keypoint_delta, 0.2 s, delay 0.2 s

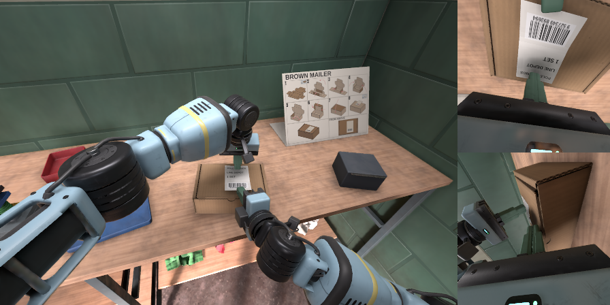R 35 434 345, -29 30 91, 2 95 -30, 0. L 29 436 456, 0 99 14, -100 0 0, 0. Base. Head 0 40. Camera 526, 0 64 77, 100 0 0

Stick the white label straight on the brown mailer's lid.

R507492485487482502488520489 L499504501501501499501501499 B500500500 E500500
